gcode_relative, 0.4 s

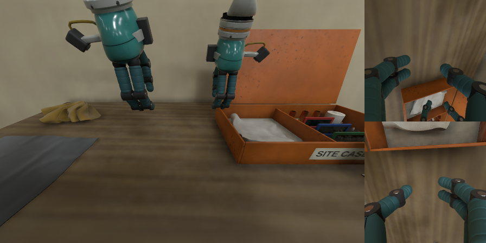R 543 -100 163, 31 0 -95, -95 1 -31, 39, tips 0 -29 146, 12 27 147, -12 27 147. L 474 79 192, 40 -9 -91, 92 1 40, 45, tips 0 32 145, 12 -30 147, -12 -30 147. Base. Head 0 28. Camera 199 0 269, 88 0 -47, 0 -100 0

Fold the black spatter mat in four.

T1 G91 G1 X0.0 Y0.0 Z0.0 A0.0 B0.0 C0.0 S39.3
T2 G91 G1 X0.0 Y0.0 Z0.0 A0.0 B0.0 C0.0 S45.4
M100 (base) -12.3 69.1 0.0
